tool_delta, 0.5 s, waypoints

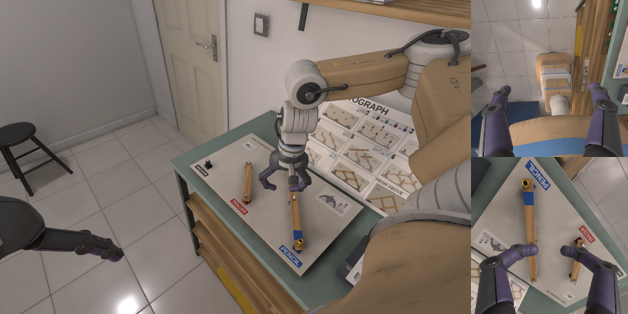R 129 496 408, 0 100 0, -100 0 10, 32, tips 0 -25 130, 0 24 131. L -209 286 86, 0 100 -1, 76 0 65, 126, tips 0 75 146, 0 -74 147. Base. Head -40 42. Camera 636, 0 67 74, 100 0 0

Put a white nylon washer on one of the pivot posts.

R501499499500500500500t500500500i500500500 L498500499500500500500 B428500500 E500500
